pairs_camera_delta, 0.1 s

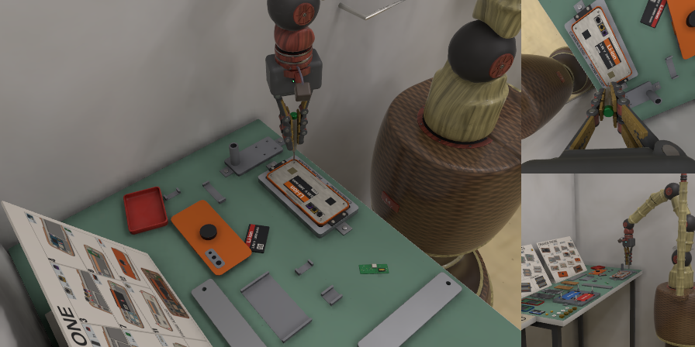R 66 -76 932, 6 69 73, -98 17 -8, 10. Base. Camera 1567, -4 -69 -72

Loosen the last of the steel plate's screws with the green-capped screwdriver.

position x=+2 y=+4 z=+5 rotation rx=+0.0 ry=+2.3 rz=+3.3 grip=-10 | base forward=+0 left=+0 turn_left=+0.0
